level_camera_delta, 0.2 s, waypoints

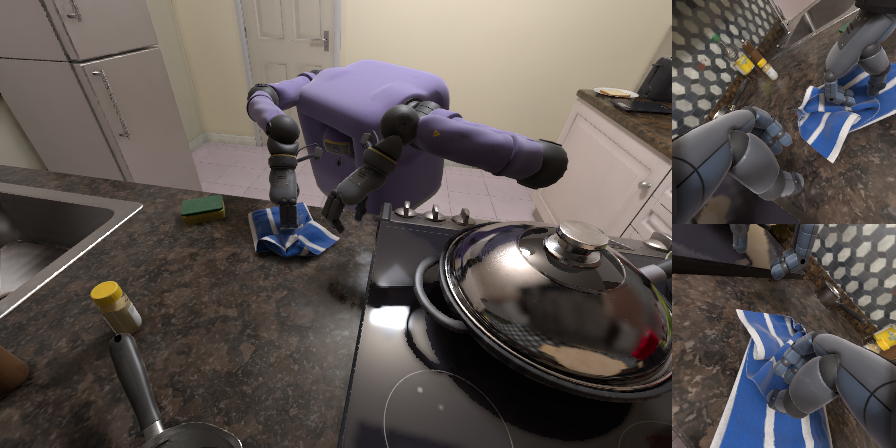R -101 434 585, 0 100 2, -1 2 -100, 19, tips 17 22 106, 26 57 106, 7 57 106. L 28 370 496, 0 100 0, 81 0 59, 37, tips 16 -14 105, 26 -66 107, 7 -66 107. Camera 430, 1 61 79, 100 -1 0

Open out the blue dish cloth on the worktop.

R500501495500500500493t500504500i500496501m500496501 L500500500500500500501t500500500i500500500m500500500
